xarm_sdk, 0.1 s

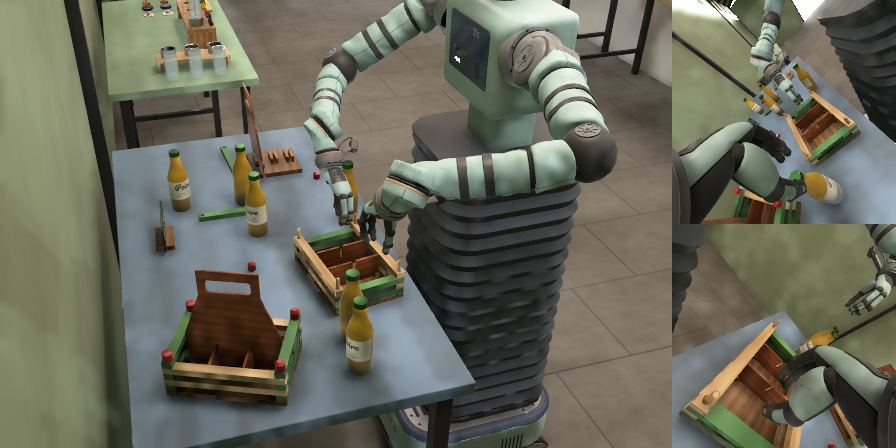R 383 56 121, 4 3 -100, -6 100 3, 32, tips 13 17 104, 18 62 105, 3 62 105. L 402 349 243, 0 0 -100, -27 96 0, 34, tips 13 -16 105, 18 -62 106, 4 -63 106. Base. Camera 802 1418 1019, -24 -81 -54, -96 29 -1
right.set_servo_cartesian([383.4, 56.4, 121.3, 178.4, 2.2, -176.7])
right.set_gripper_position(335)
right.move_thumb(12.7, 17.3, 104.4)
right.move_index(17.5, 61.6, 105.3)
right.move_middle(3.3, 61.7, 105.4)
left.set_servo_cartesian([401.8, 349.3, 242.9, -179.7, 0.0, -164.5])
left.set_gripper_position(358)
left.move_thumb(12.5, -15.9, 104.6)
left.move_index(17.6, -62.2, 105.5)
left.move_middle(3.8, -62.8, 105.7)
base.move(0.0, 0.0, 0.0)

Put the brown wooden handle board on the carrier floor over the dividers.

right.set_servo_cartesian([392.8, 11.3, 143.2, 178.9, 1.5, -184.9])
right.move_thumb(12.8, 17.0, 104.4)
right.move_index(17.2, 61.8, 105.3)
right.move_middle(3.3, 61.9, 105.4)
left.set_servo_cartesian([401.7, 348.8, 243.1, -179.8, 0.0, -164.5])
left.set_gripper_position(363)
left.move_thumb(12.4, -16.0, 104.6)
left.move_index(17.6, -62.1, 105.5)
left.move_middle(3.8, -62.9, 105.7)
